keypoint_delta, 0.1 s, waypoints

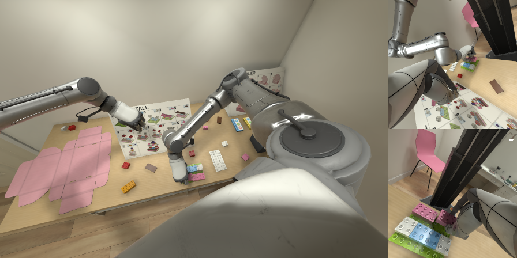R -41 679 212, 9 100 1, 18 0 -98, 14, tips 15 30 134, 17 71 135, 7 48 68, -11 47 60. L -250 480 367, 6 98 19, -96 1 27, 0, tips 17 -42 133, 18 -55 135, 7 -48 73, -11 -45 65. Base. Head -33 52. Camera 733, 0 79 61, 100 0 0

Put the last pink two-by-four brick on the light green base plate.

R502516498501501489497501515t500529490i504470488m500499500r500500500 L500500501501500500501500499t500498499i501503499m500500499r500500500 B500500501 E501500
